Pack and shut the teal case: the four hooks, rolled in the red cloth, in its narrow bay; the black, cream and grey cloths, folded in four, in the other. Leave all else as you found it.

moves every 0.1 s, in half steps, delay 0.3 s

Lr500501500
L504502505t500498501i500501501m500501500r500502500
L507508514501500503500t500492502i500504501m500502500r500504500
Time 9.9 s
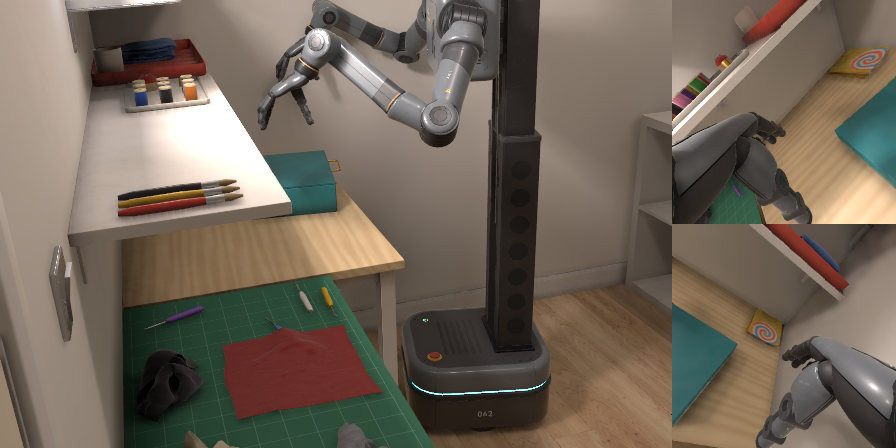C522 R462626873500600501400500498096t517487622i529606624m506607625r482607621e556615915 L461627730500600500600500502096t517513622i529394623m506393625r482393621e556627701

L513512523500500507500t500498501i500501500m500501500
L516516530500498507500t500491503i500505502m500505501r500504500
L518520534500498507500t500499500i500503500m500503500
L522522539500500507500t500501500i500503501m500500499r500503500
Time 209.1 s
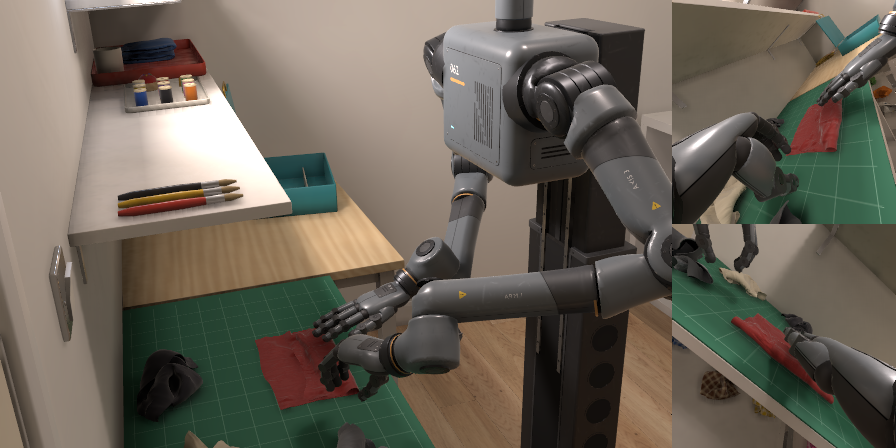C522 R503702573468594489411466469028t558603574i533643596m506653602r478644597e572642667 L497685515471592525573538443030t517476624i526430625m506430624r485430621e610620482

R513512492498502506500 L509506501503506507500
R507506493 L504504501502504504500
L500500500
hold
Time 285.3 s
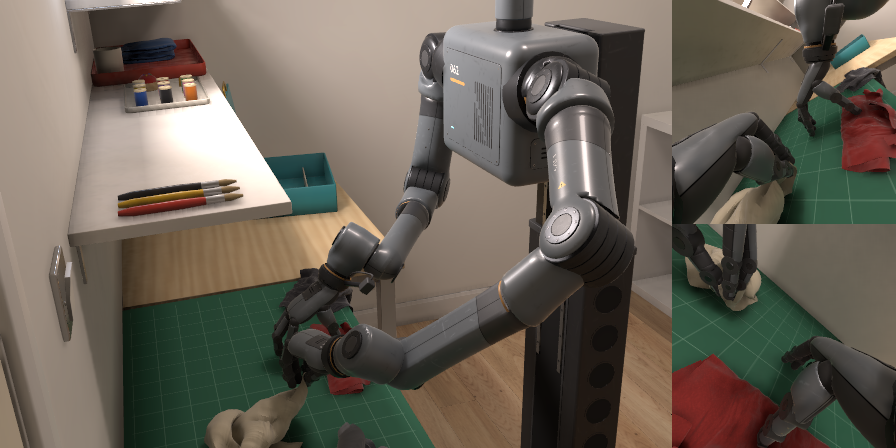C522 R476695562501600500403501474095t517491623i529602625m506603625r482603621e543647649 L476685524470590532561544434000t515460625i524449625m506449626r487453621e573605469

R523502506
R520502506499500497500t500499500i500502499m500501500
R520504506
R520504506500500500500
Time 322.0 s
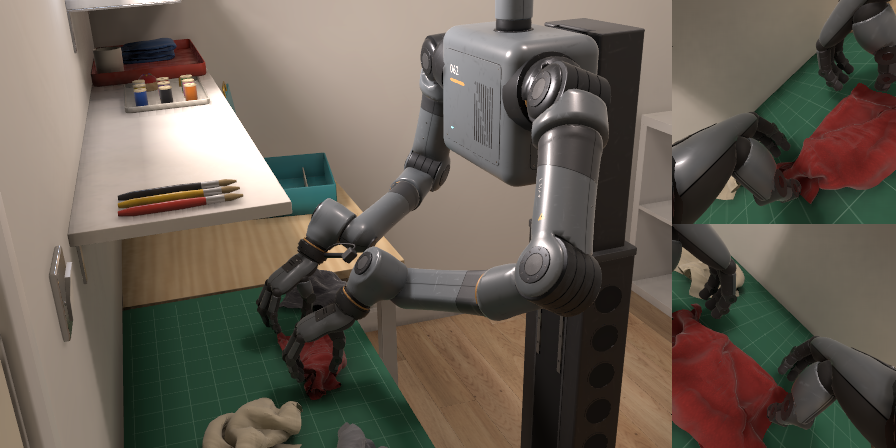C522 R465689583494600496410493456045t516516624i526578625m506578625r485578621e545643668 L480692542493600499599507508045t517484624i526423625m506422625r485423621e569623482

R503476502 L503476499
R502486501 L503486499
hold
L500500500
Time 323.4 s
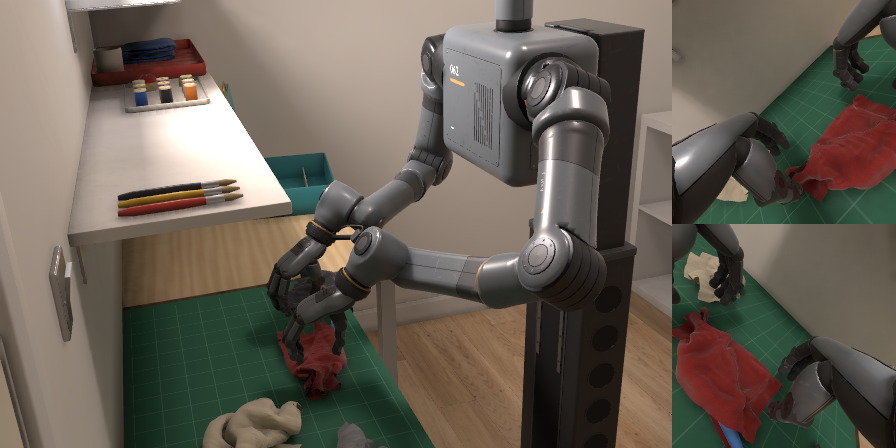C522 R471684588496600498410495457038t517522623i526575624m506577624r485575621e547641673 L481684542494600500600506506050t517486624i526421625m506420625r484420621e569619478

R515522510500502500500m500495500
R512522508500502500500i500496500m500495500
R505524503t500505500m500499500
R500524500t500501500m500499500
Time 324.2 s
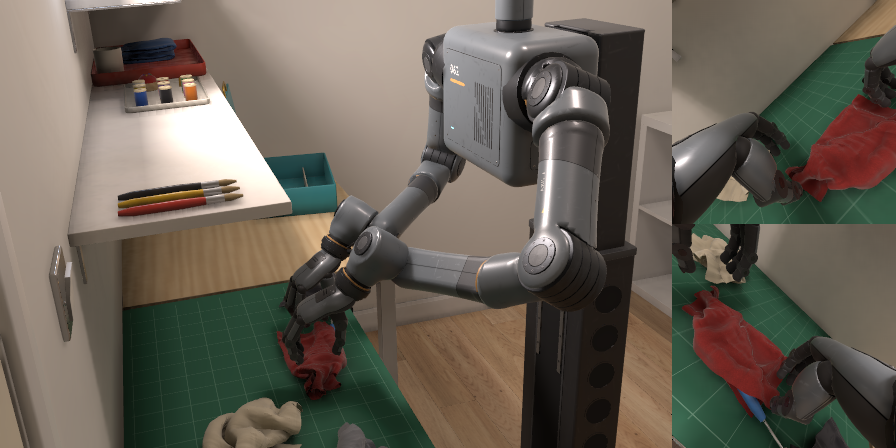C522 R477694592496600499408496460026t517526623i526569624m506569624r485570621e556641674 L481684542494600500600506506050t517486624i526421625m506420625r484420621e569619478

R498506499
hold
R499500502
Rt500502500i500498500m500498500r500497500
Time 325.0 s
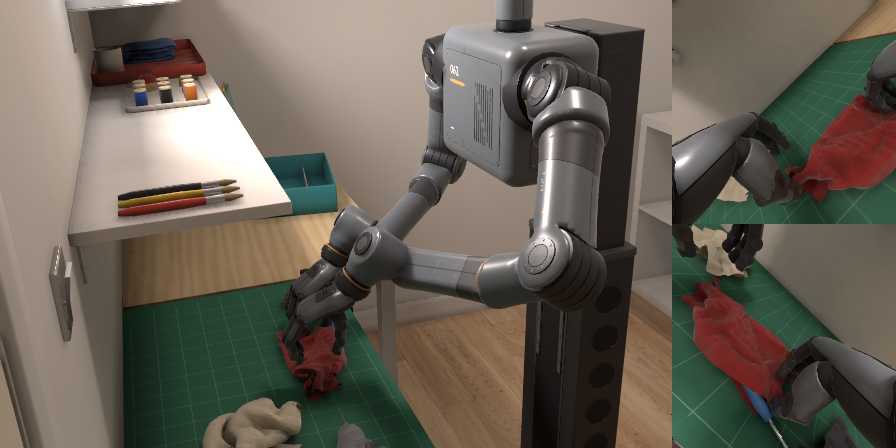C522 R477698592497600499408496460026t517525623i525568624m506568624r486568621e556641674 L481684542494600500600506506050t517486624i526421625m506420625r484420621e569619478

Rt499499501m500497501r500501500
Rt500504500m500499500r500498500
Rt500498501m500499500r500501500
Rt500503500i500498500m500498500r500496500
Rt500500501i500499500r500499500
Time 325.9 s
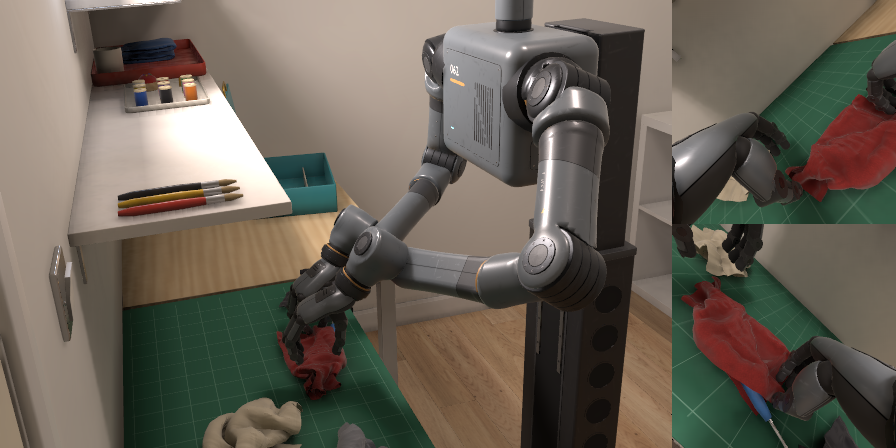C522 R477698592497600499408496460015t517532624i525563624m506564625r486562621e556641674 L481684542494600500600506506050t517486624i526421625m506420625r484420621e569619478

Rt500503499i500498499m500499499
Rt501514495i499493498m500496498r500497500
Rt502516494i499491497
hold
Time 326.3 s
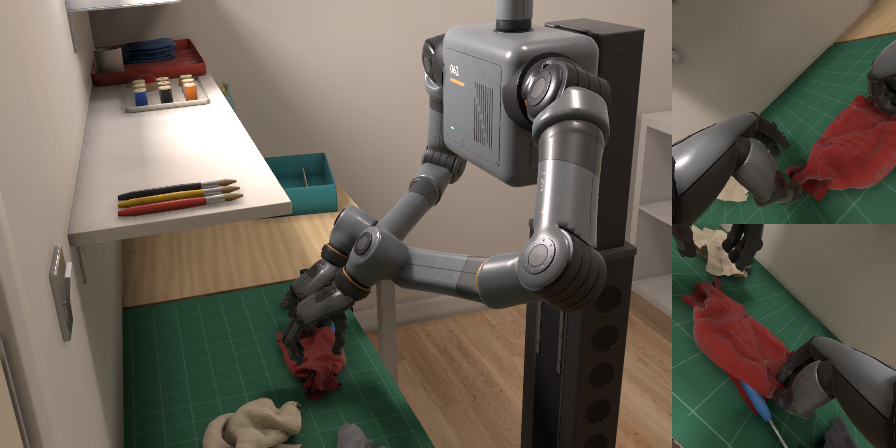C522 R477698592497600499408496460010t517535623i525562624m506561624r486560621e556641674 L481684542494600500600506506050t517486624i526421625m506420625r484420621e569619478

Rm500498500
Rt501508497
Ri499494499
Rt501509497m500499500r500499500
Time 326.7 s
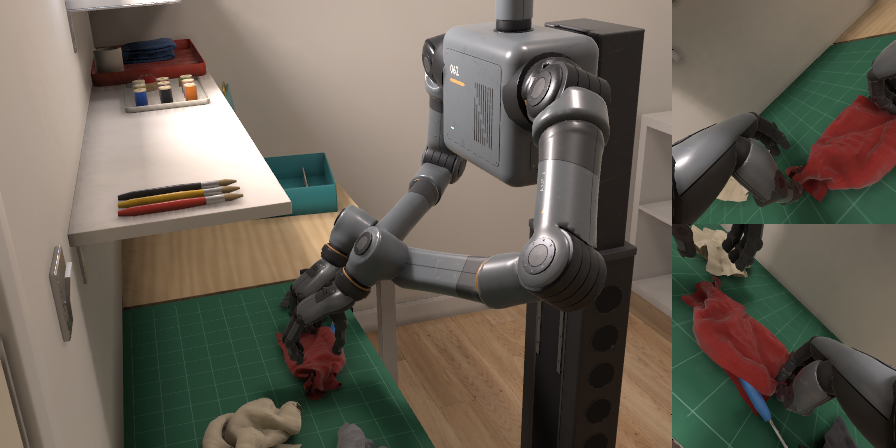C522 R477698592497600499408496460000t518544620i525558623m506557623r487557621e556641674 L481684542494600500600506506050t517486624i526421625m506420625r484420621e569619478

Ri499493498m500498499
Rt502509497i499492498r500498500
Ri499491497m500498499
Rm500498500
Rt502510496r500499500
hold
Ri499490497m500498500r500499500
hold
Rr500499500
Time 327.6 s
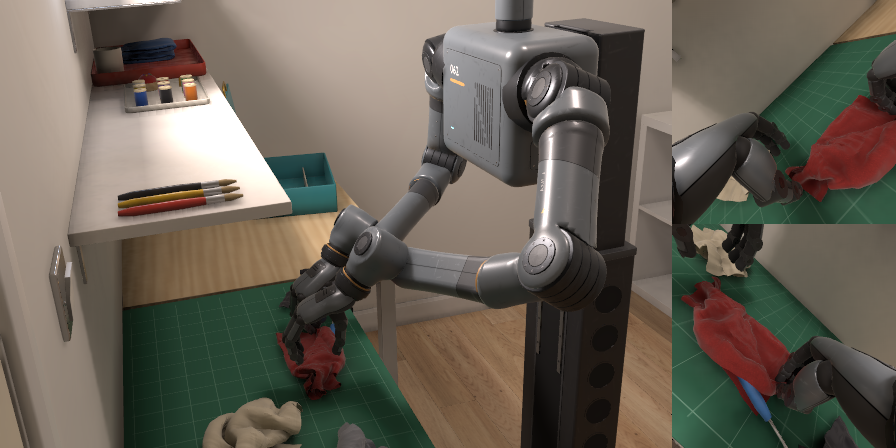C522 R477698592497600499408496460000t517546620i525559624m506554623r487554621e556641674 L481684542494600500600506506050t517486624i526421625m506420625r484420621e569619478

Rt502511496m500498499r500499500
Ri499490496
Rr500499500
R498494499t502511495i499489496m500498499
R497486501
R496480499
R494476498
R494478501
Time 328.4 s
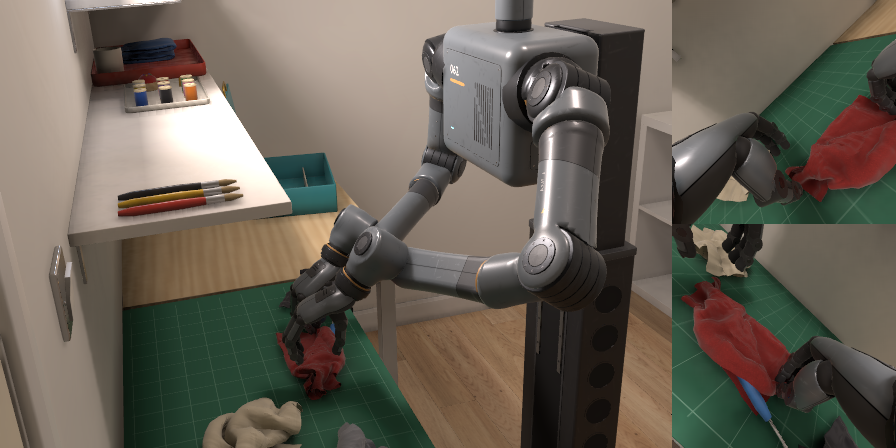C522 R476698592497600499408496460000t517546621i525558624m506554623r487552621e556641674 L481684542494600500600506506050t517486624i526421625m506420625r484420621e569619478

R494482501
hold
hold
hold
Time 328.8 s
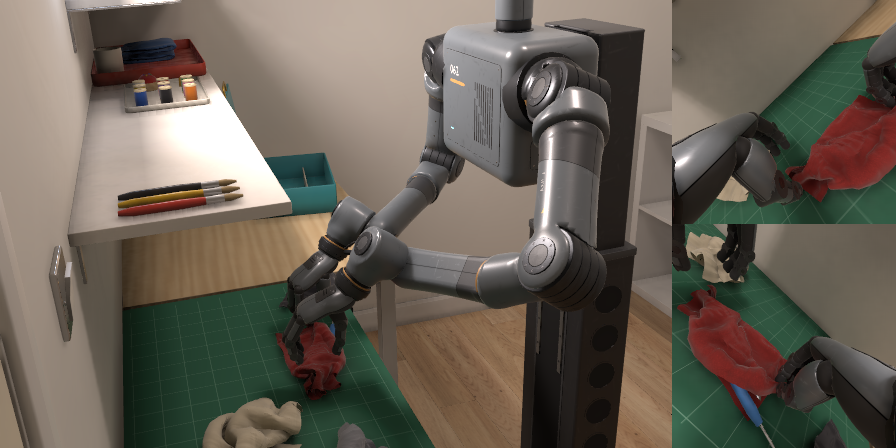C522 R475693592496600499408496460000t517546621i525558624m506553623r487552621e555641674 L481684542494600500600506506050t517486624i526421625m506420625r484420621e569619478

R496496499 L504502501501500503500t500499500r500501500
R491490499 L511506502500502507500i500501500
R488486499e483496503 L517508504498502513500m500501500
R486484500 L520510506501500517500r500501500
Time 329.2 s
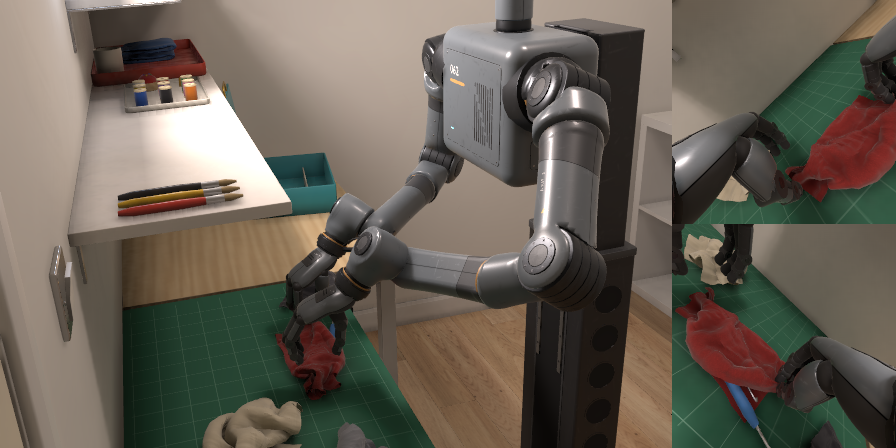C522 R475692592496600499408496460000t517546621i525558624m506553623r487552621e554641674 L481684542494600500600506506050t517486624i526421625m506420625r484420621e569619478

R481482499500498500500 L523514508501502520500t500495500i500503500m500502500
R478480500 L524514507500502522500t500498500i500501500m500502500r500502500
R478478500 L526514508499502523500t500496500i500503500
R477476499500498500500 L528516509499502523500t500501500i500501500r500502500e538514508
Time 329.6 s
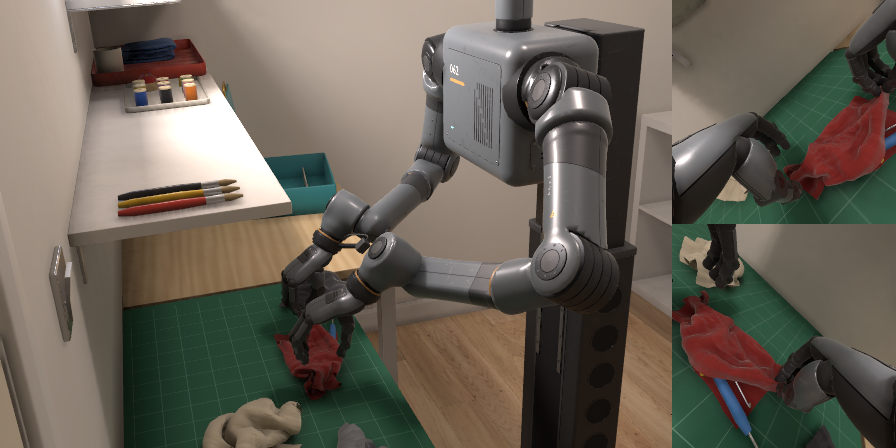C522 R472689592496600499408496460000t517546621i525558624m506553623r487552621e551641675 L484685543485599500599515505048t517486624i526421625m506421625r485421621e574621479

R478478500 L528516509500502522500t499500500m500501500
R478478500 L526514508500502522500r500501500
R481480499500498500500 L522514507500502522500t500499500m500501500
R484482499 L520514506499502519500i500501500r500502500
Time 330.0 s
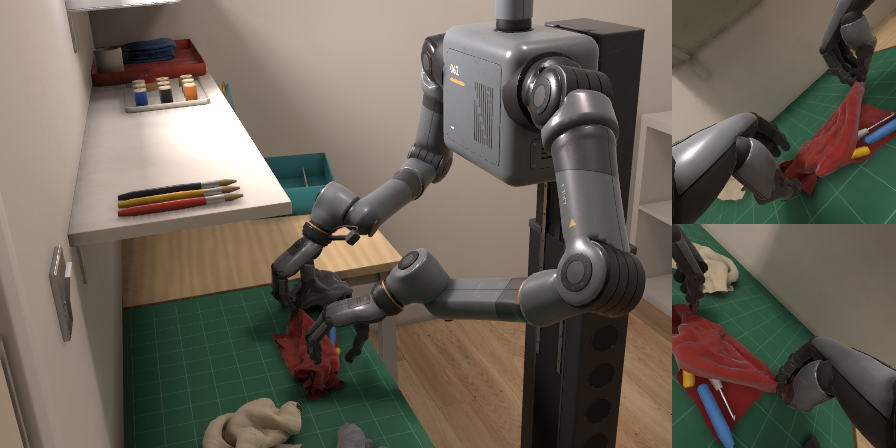C522 R468684592497600499409496459000t517546621i525558624m506553623r487552621e547640674 L489688545469595499595531503043t517482624i526424625m506423625r485423621e584624481

R486486500 L516510506500502514500m500502500
R488490499 L511506505501502510500t500499500
L508504503m500501500
hold
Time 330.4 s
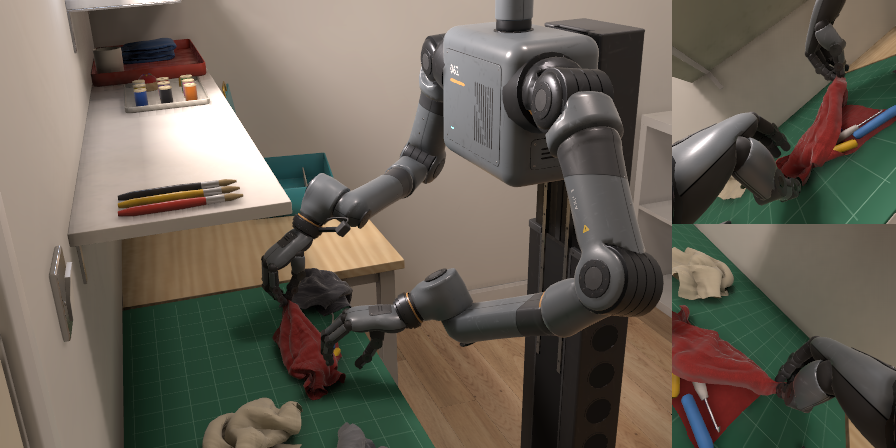C522 R463680592497600499410496458000t517546621i525558624m506553623r487552621e543640674 L494691546454589499589546501042t517482624i526424625m506424625r485424621e590626483

hold
hold
L492502502500496493500t500498500i500503500m500501500r500501500
L484506502502492487500t500494499i500505499m500502499r500503500
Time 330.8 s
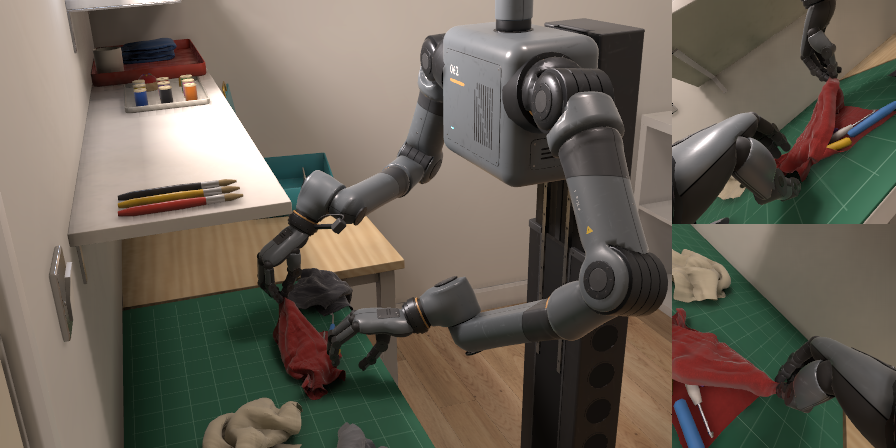C522 R462679591497600499410496458000t517546621i525558624m506553623r487552621e541640674 L496692547450587500587550500041t517482624i526425625m506425625r485425621e592627484

L481510504501490481500t500499500i500502500m500501500
L481512507500488478500t500494499i500504499m500502500r500504500
L484512506501488481500t500499500i500501500
L488512504501490484500t500498500i500502500m500501500
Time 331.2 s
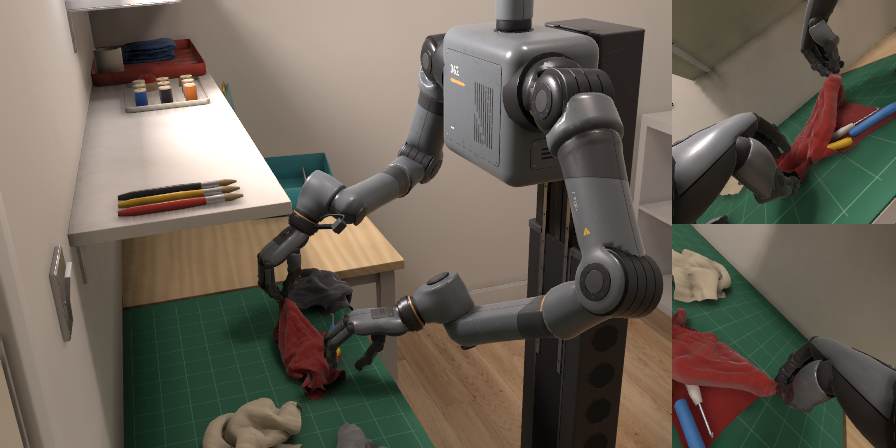C522 R462679591497600499409496458000t517546621i525558624m506553623r487552621e541640674 L494694547456590499590544504035t517478623i526428625m506426624r485427621e591628485

L492512502501494488500t501492498i500505499m500502499
L494512501500496493500t500499500i500501500m500501500
L497514501501496496500t500494499i500503499m500503499
L497512501501496496500t499504502i500497501m500501501
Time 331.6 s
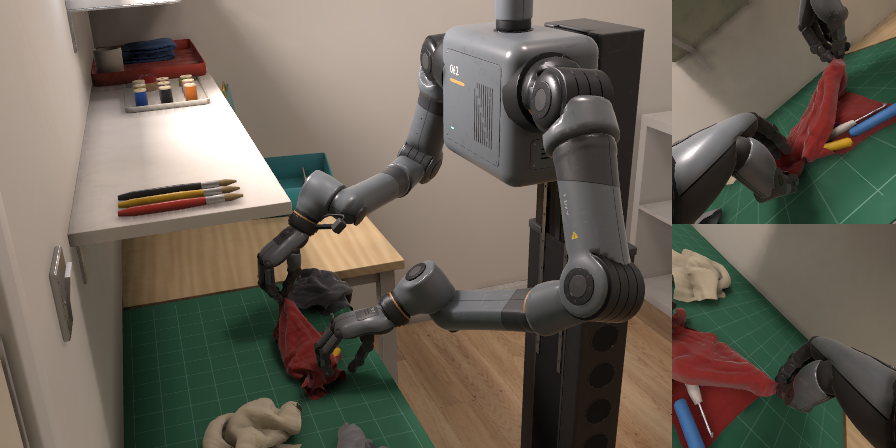C522 R462679592497600499409496458000t517546621i525558624m506553623r487552621e542640674 L491697548469595496594531512031t517476623i526430625m506428624r485430621e587632489

L500510500501498496500t500504501
L499508502499498497500t500502501i500500501m500501501r500502500
L499506502501498496500t500496500i500502500m500501500r500506500
L500504500502500494500t501490498i500506499m500502499
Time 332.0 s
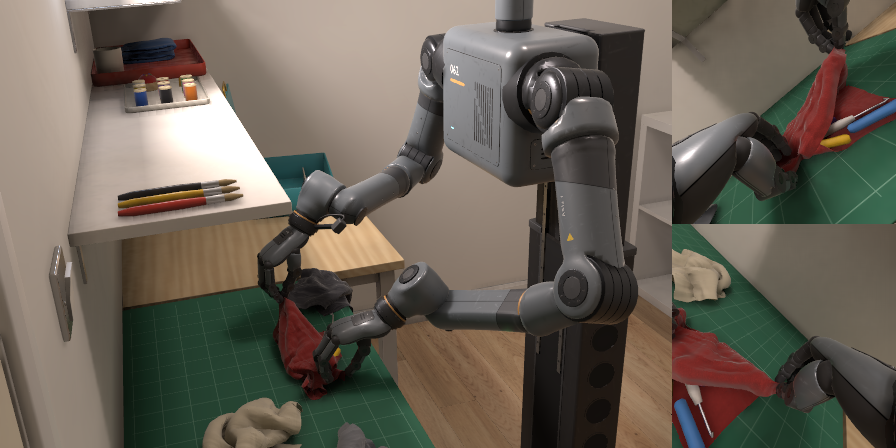C522 R462679591497600499409496458000t517546621i525558624m506553623r487552621e542640674 L490699548473596496595527515027t517474623i525432624m506430624r485430621e585633491

L498504499501500496500t502484496i499509498m500505499r500505499
L497502498501500496500t502481494i499511497m500506498
L498500499502500494500r500502500
L500500500502500494500i500505499m500504499r500503500
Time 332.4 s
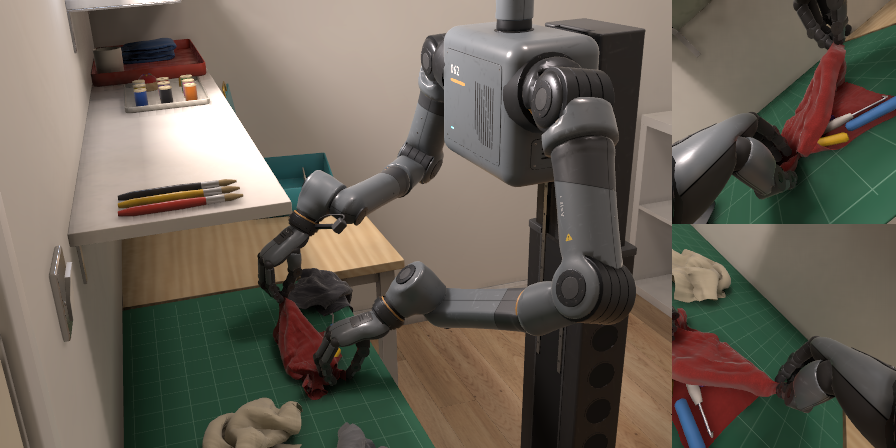C522 R462679591497600499410496458000t517546621i525558624m506553623r487552621e542640674 L490701548477597496596523515020t517469623i525435624m506431624r486435621e584634491

L500502500499500494500t501495499i500504499e488496497
L500502500499500494500i500505499m500503500
L500502500501500496500t501494498r500502500
L499500502502500497500t501493498i499506498m500503500r500503500
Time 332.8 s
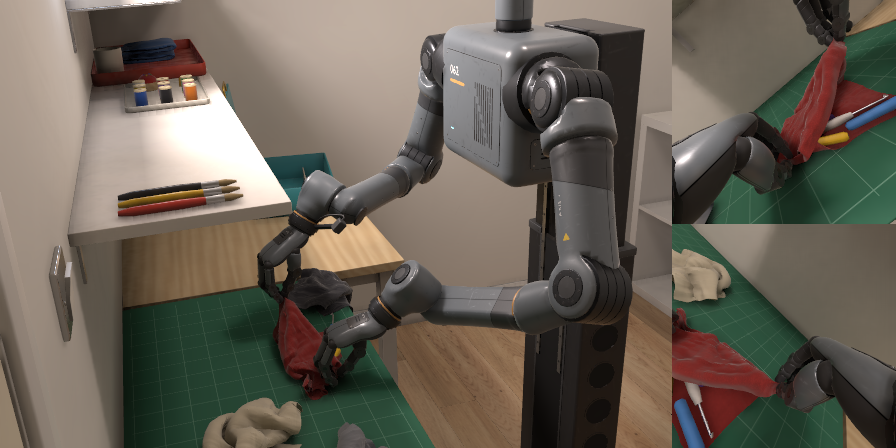C522 R462679591497600499409496458000t517546621i525558624m506553623r487552621e542640674 L490701548481598497597519516001t518457619i525442623m506438623r486439621e583634491

Li499507498
Lt501492498r500502500
L500500500498500499500m500502500r500502500
Lt502491497i499508498m500503500
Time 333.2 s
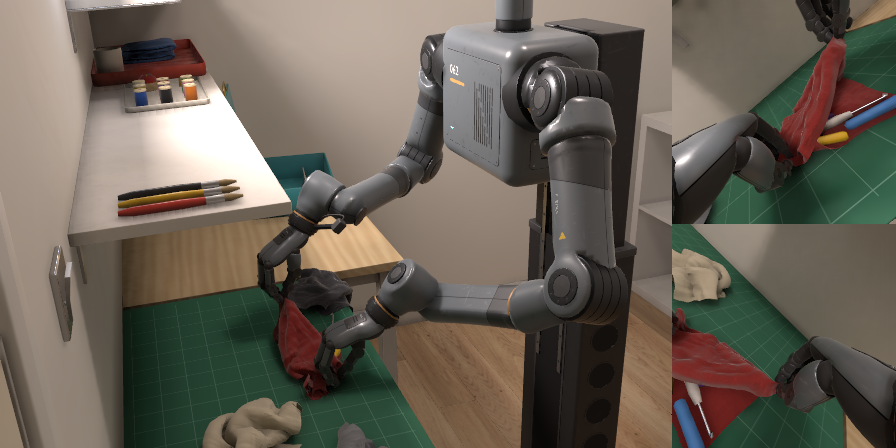C522 R462679591497600499409496458000t517546621i525558624m506553623r487552621e542640674 L490701548484599498597516516000t517456620i525442623m506440623r486441621e582633490

Li499509497m500503499r500502500
Lt502491496m500503499
Lt502490496i499510497r500502500
hold
hold
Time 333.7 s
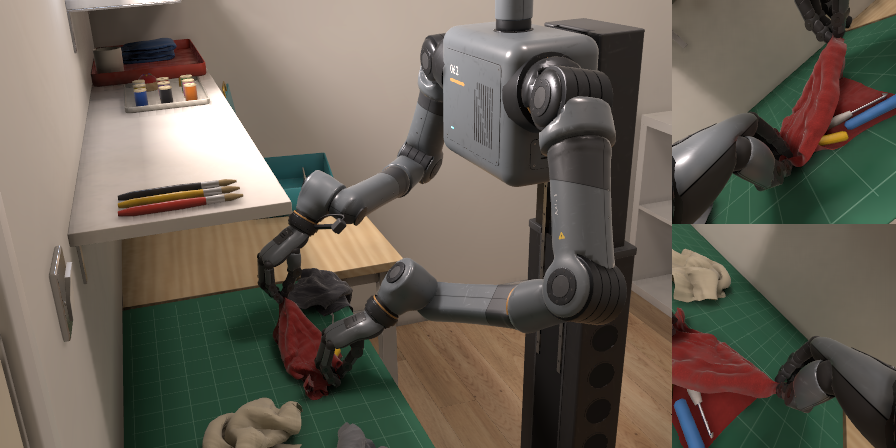C522 R462679591497600499409496458000t517546621i525558624m506553623r487552621e542640674 L490701548485599497597516516000t517456620i525442624m506442623r487444621e581633491

Lm500503499
Li499510496
Lt502489496
L501498498
L499494497501500498500r500501500
L498488496502500497500m500503499
L499480494501500496500i499511496
L500476493501500496500
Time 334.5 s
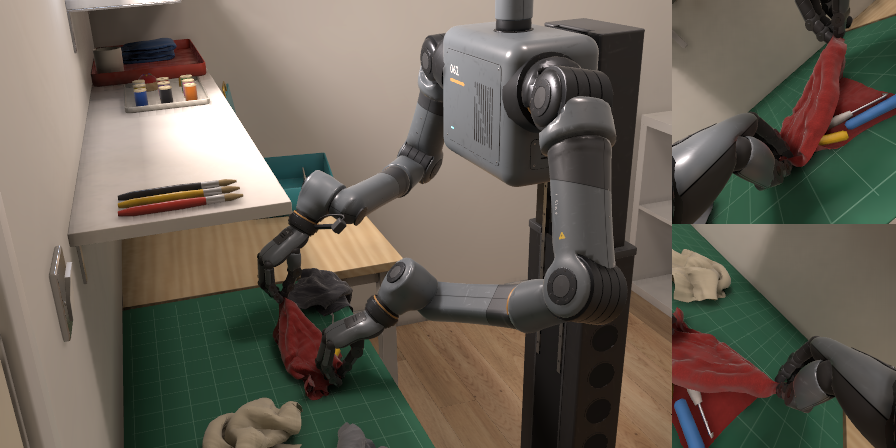C522 R462679591497600499409496458000t517546621i525558624m506553623r487552621e542640674 L490701548485599497598515516000t517456621i524442624m506443623r487446621e581633490

L498474492502500494500
L498474492500500493500
L497478493
L498484496499502497500
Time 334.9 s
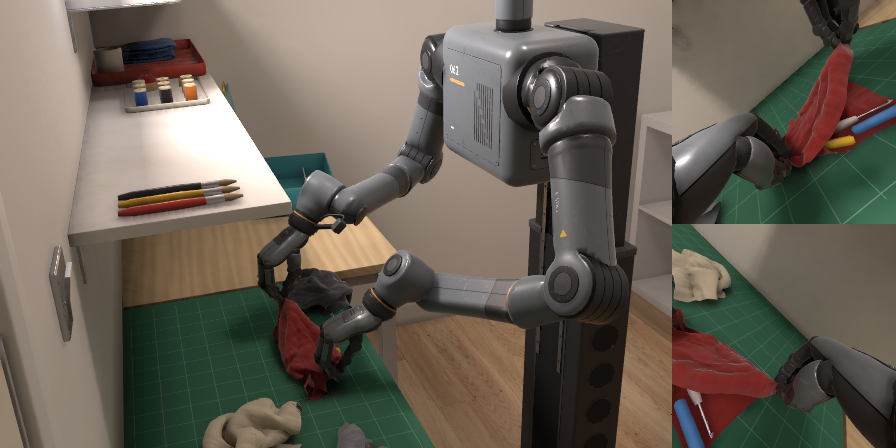C522 R462679591497600499409496458000t517546621i525558624m506553623r487552621e542640674 L490697547488599498598512516000t517456621i524442624m506443623r487447621e581631489

L499492497
hold
hold
hold
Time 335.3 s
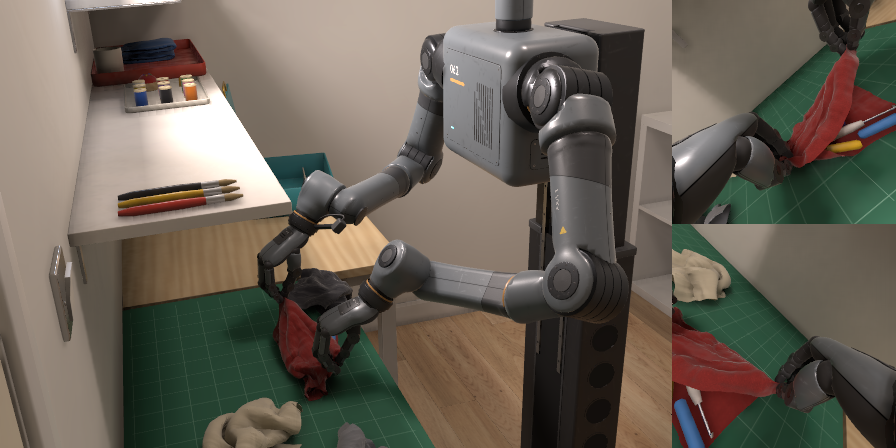C522 R462679591497600499409496458000t517546621i525558624m506553623r487552621e542640674 L489692546491600498598509515000t517456621i524442624m506443623r487447621e580629486

hold
hold
R497500501 L494492498501500498500
R493500500 L487482494
R489500498 L479476491501502498500
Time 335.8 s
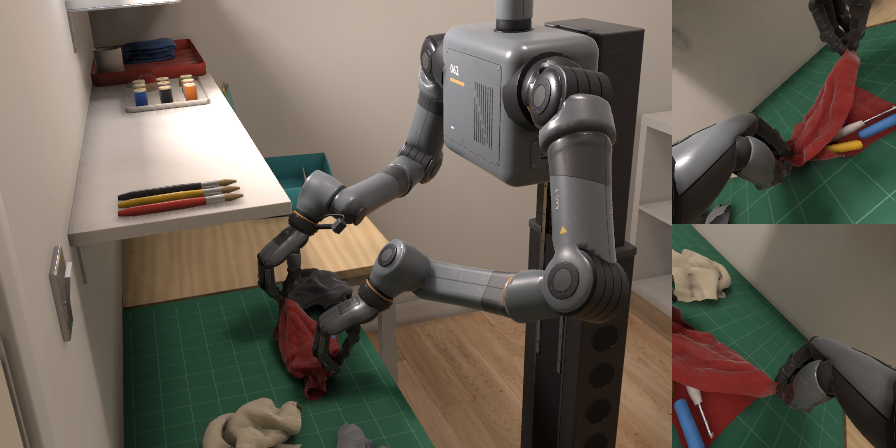C522 R462679591497600499409496458000t517546621i525558624m506553623r487552621e542640674 L489692546491600498598509515000t517456621i524442624m506443623r487447621e580629486

R488500497 L473474489499502497500e475484488
R485498497 L469474489501502496500
R482498498 L466476489501502496500
R482500498 L465480488501504496500
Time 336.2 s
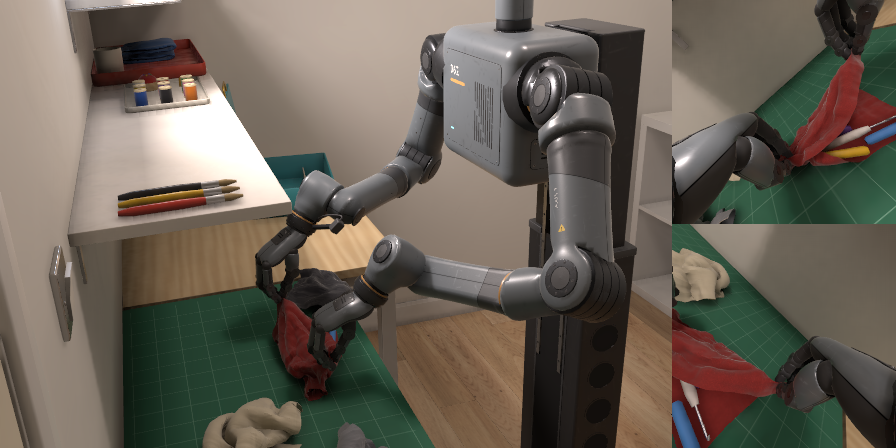C522 R461679591497600499409496458000t517546621i525558624m506553623r487552621e540640673 L487689544492600499599508515000t517456621i524442624m506443623r487447621e578628485

R483500496 L466486487501504496500
R480500494 L467494488501502496500
R477502494501500498500 L463498490501502496500
R474504495501500496500 L461500490501502496500
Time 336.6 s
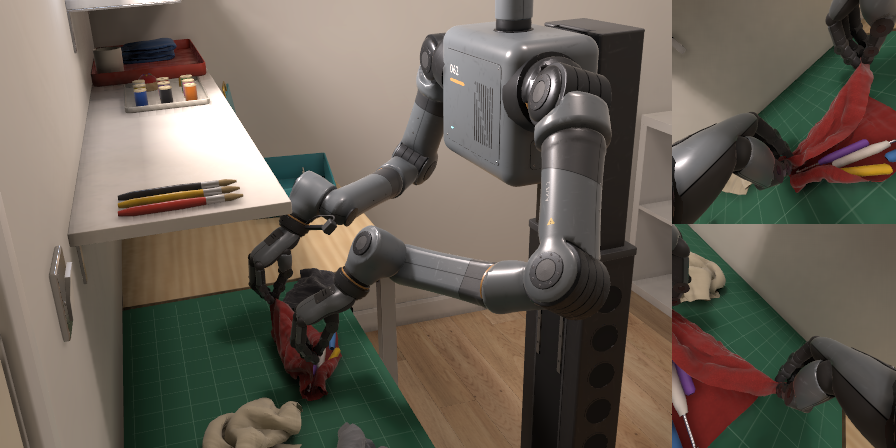C522 R457679591497600499409496458000t517546621i525558624m506553623r487552621e538640672 L480684542496600499599504513000t517456621i524442624m506443623r487447621e572625483

R473504494502500494500 L461500490501502496500
R471504493503500495500 L461500490501502496500
R470506492503500495500 L461500490499502494500e463486504
R470508492503500492500 L461498490499502494500
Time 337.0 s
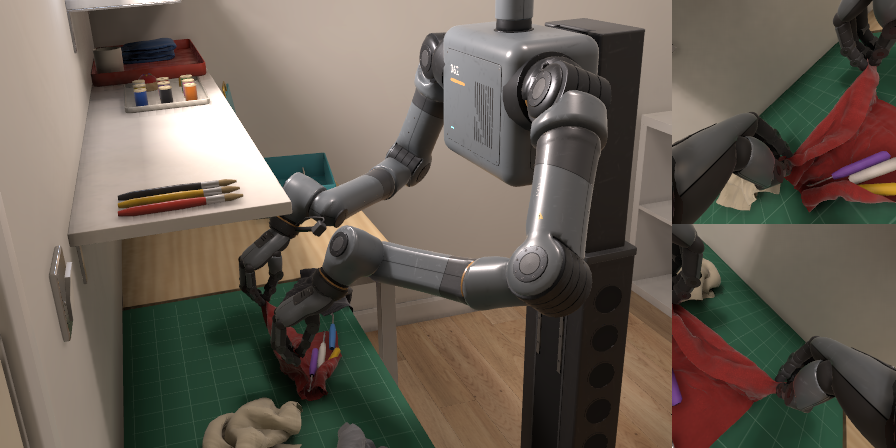C522 R452679589498600499409498458000t517546621i525558624m506553623r487552621e533640669 L472683539500600500599500511000t517456621i524442624m506443623r487447621e566624484

R468508493502500494500 L462500489502502494500
R468510493503500495500 L462506489502502494500
R470514494503500495500 L461510490501502496500
R468520493503500495500 L461516490499500494500
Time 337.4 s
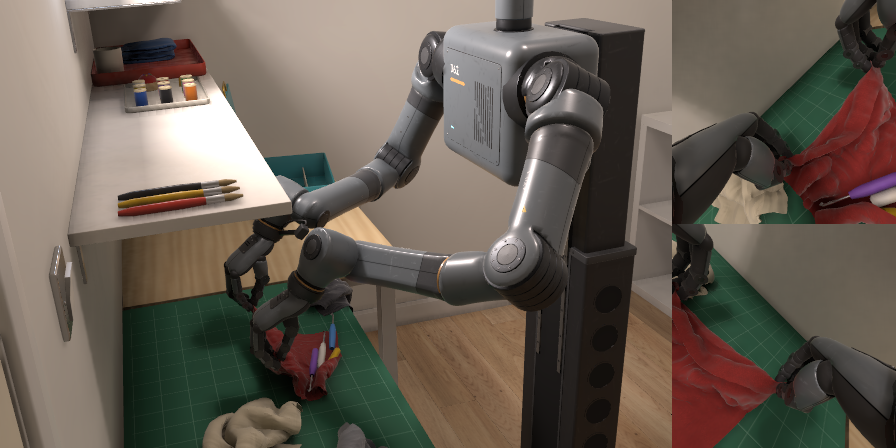C522 R446681588504600502410504457000t517546621i525558624m506553623r487552621e526639665 L463683537504600500599496510000t516456621i524442624m506443623r487447621e558621485

R468522491502500494500 L459522489500500493500
R468522491502500494500 L461526490502500494500
R471522493502500497500 L465528491501500496500
R477520494502500497500 L474522492499500497500
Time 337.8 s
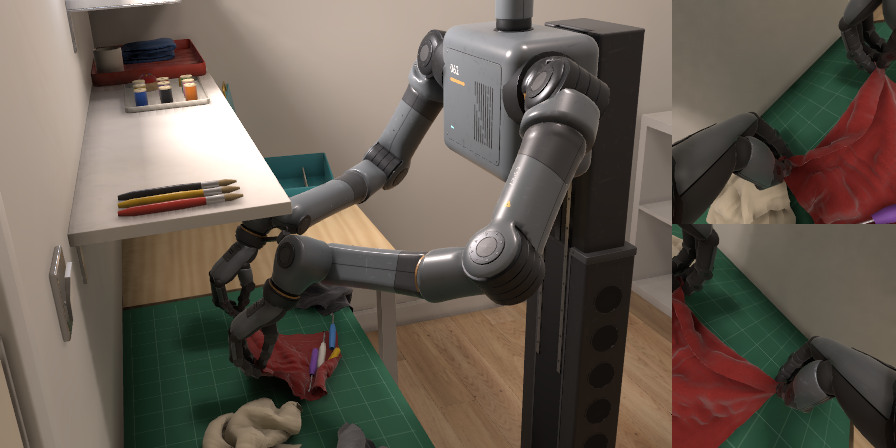C522 R439684586508600504410509458000t517546621i525558624m506553623r487552621e520638660 L455685535509600501599491509000t516456621i524442624m506443623r487447621e551620489

R483516496 L482516495499500497500
R491508499 L489510498
R498502499500500500500
hold
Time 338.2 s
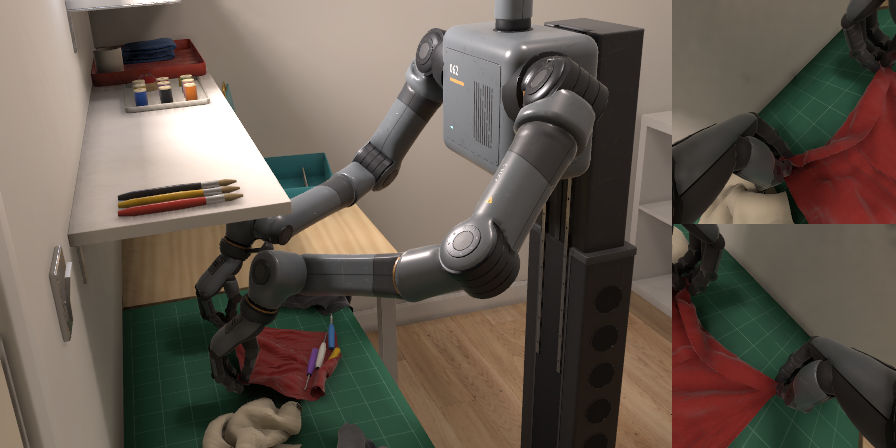C522 R433689584512599506410513458000t517546621i525558624m506553623r487552621e515636654 L447691533513599501599487509000t516456621i524442624m506443623r487447621e544620494

hold
hold
hold
hold
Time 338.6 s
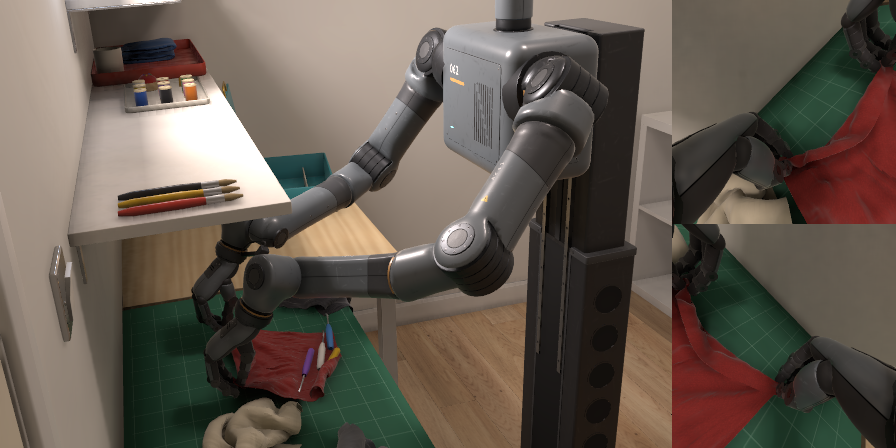C522 R431690584513599506410514458000t517546621i525558624m506553623r487552621e514636653 L446692533514599501599486509000t516456621i524442624m506443623r487447621e543620495

R496508499502500497500 L497510498501500496500
R493518500503500492500 L493520496501500491500
R488524499504500491500 L488526497501500491500
R486526500504500491500 L486530496499500490500
R487522501503500492500 L491526496499500490500
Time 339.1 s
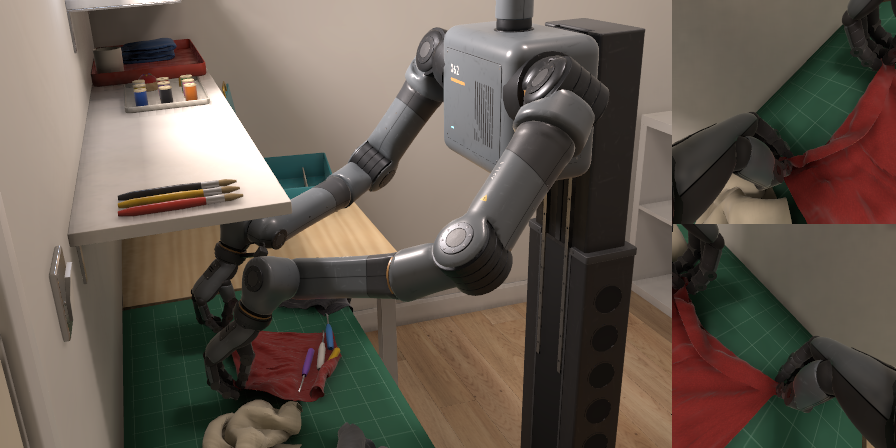C522 R431691584514599507411516458000t517546621i525558624m506553623r487552621e513635652 L445694532516599502598484509000t516456621i524442624m506443623r487447621e542620496

R493516500503500495500 L492516497502500494500t502490496i499510496
R496508499502500497500t501506498i499491497m500499500r500501500 L497508498t502493497i499508497m500502499
Rt500496501i500497499m500503501r500504500 L499502497t502494498
Rt500490503i500499500m500505502r499506500 L499500497498500499500t501497499i500506498m500501500r500499500
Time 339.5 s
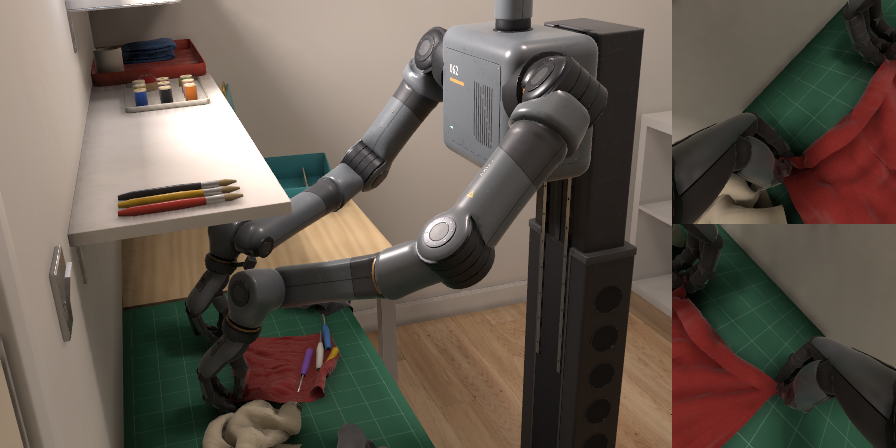C522 R428697584521597510412523458000t517546621i525558624m506553623r487552621e509633648 L443700531523597502597477509000t516456621i524442624m506443623r487447621e537620501

Rt500489502i500501500 Lt501504501i500502499m500500501r500496500
R499500502t500491502r500503500 Lt500509502i500499500m500499501r500495500
Ri500503500m500503500r500503500 Lt500511503i500497501m500497501r499494500
Lt500509502i500496501
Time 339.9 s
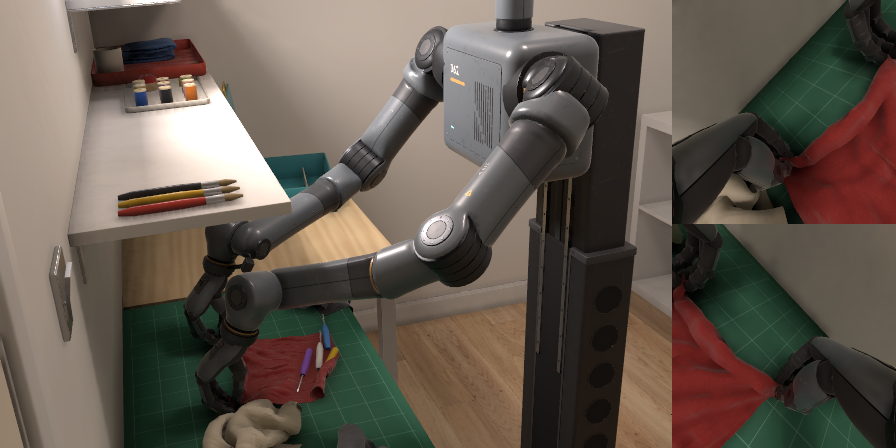C522 R428697584522597510412524458001t517540623i524557624m506557624r487557621e508633646 L443700531524597502597476509000t516456621i524443624m506443624r487446621e536620503

Rt500498500i500502500m500503500r500503500 Li500496500m500497500r500496500
Rt500498500i500502500r500503500 Li500496500m500497500
Rr500502500 Li500496500m500498500
Rm500501500
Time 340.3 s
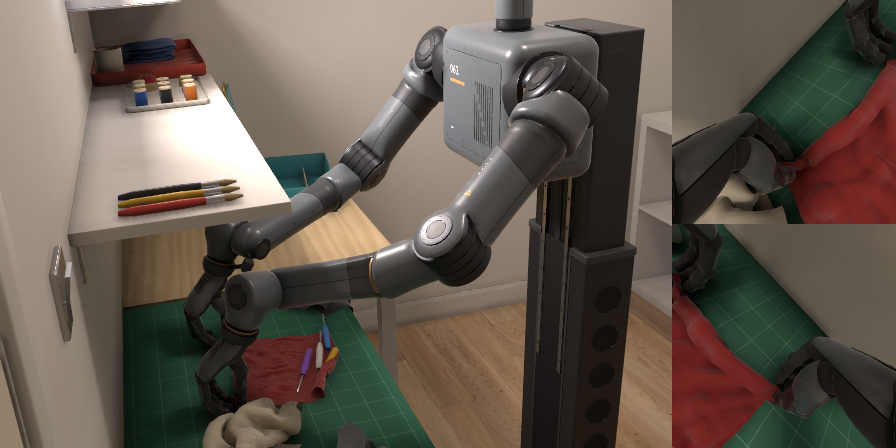C522 R428697584522597510412524458010t517533624i525560624m506560625r486560621e508633646 L443700531524597502597476509011t517467624i525441625m506440625r486440621e536619503

Rt500498500i500502500m500502500r500502500 Lt500502500i500495501m500498500r500498500
R499500502i500502500m500502500 Li500495501
Li500495501
Li500495501
Rt500498500i500502500m500502500r500502500 Lt500502500i501494501m500498500r500498500
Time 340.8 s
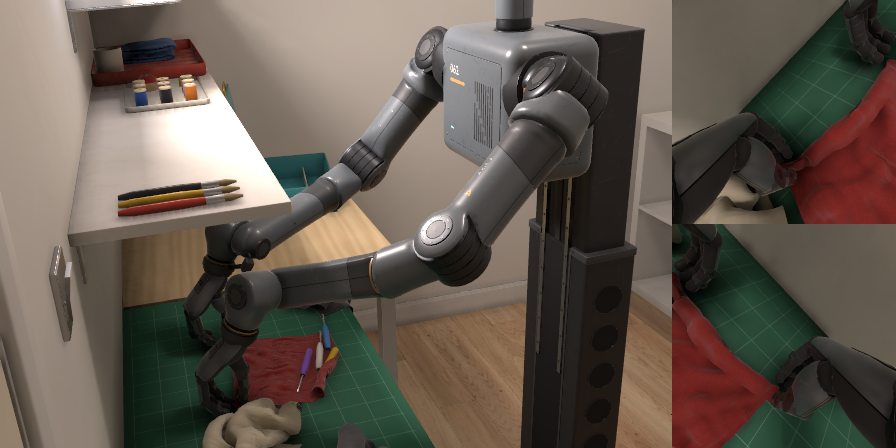C522 R428697584522597510412524458015t517531624i525563624m506563625r486563621e508633646 L443700531524597502597476509016t517469624i525438624m506437625r486437621e536619503

L498502499i501493501
hold
Li501493501
Rt500498500i500502500m500502500r500502500 Lt500502500i501492501m500498500r500498500
L499502497i501491501
R497500501 Li501491501
hold
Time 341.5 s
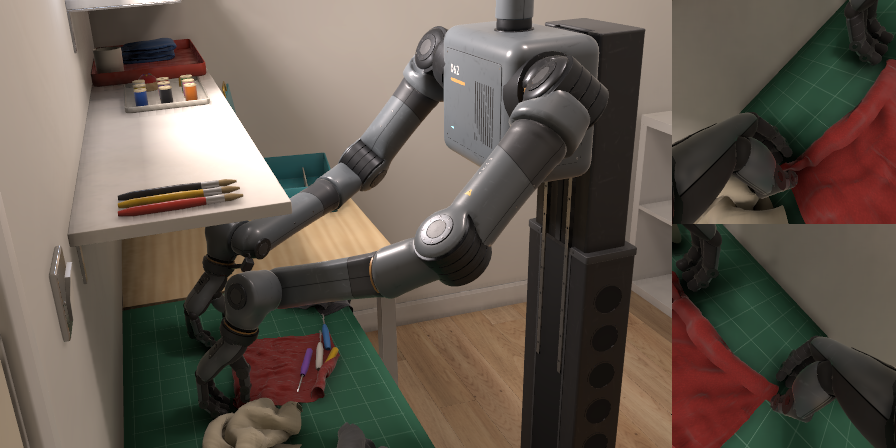C522 R428697584522597510412524458021t517528624i525565624m506565625r486566621e508633646 L443700531524597502597476509021t517472624i525435624m506434625r486434621e536619503

Rt500499500i500501500m500501500r500501500 L497504498t500501500i501492501m500499500r500499500
R493500500 L492504494
R483500501t500498500i500502500m500502500r500501500 L487502491t500502500i501491501m500498500r500498500
R473502501r500501500 L480504487
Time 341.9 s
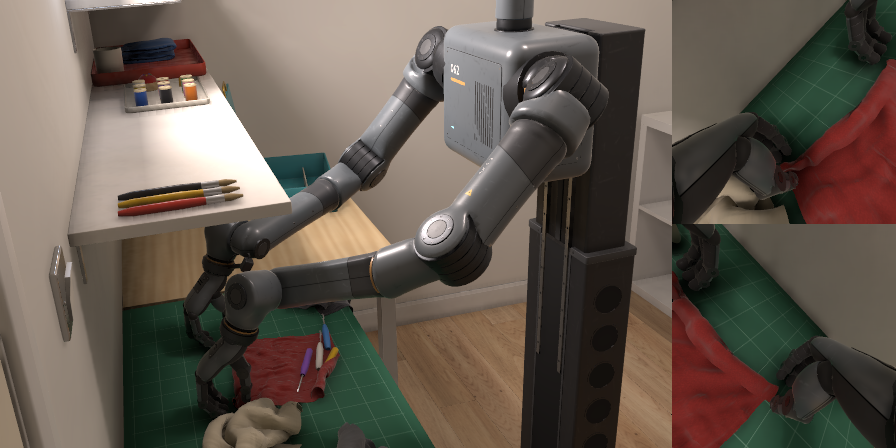C522 R428697584522597510412524458024t516526624i525567624m506567625r486568621e508633646 L443700530524597502597476509025t516474624i525432624m506433625r486433621e536619503

R470502502t500498500i500502500m500502500r500502500 L474504485t500502500i501492501m500498500r500498500
R476500501 L476504486
R481498499t500498500i500502500m500502500r500502500 L483502489500500500500t500503500i501490502m500498500r500498500
R491492499498500503500t501498500i500502500r500502500 L493496493501500503500m500498500r500498500
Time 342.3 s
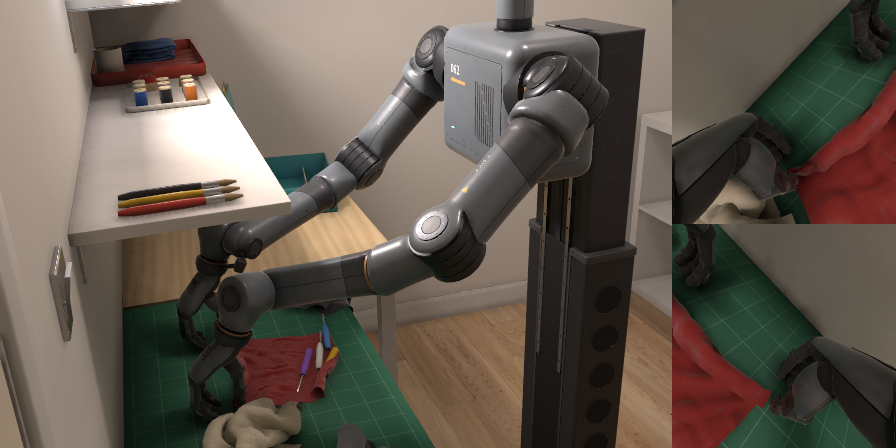C522 R424697585522597510412524458028t516525624i526569624m506569625r485569621e506631644 L440700528524597502597476509028t516475624i526430624m506431625r485431621e534619504

R500482500497498508500m500502500 L499484497500502507500i501490501m500498500r500498500e509496475
R506468502495498511500t500497500i500502500m500502500r500502500e512508537 L506470502499502512500t500502500i501493500m500498500r500498500e519496460
R508456503493498514500 L508458503499502516500t501502500i500502499m500498500r500498500
R509458504493496514500t500496500i500503500m500503500r500503500 L512456503499504516500t501503500i500505499m500497500r500497500
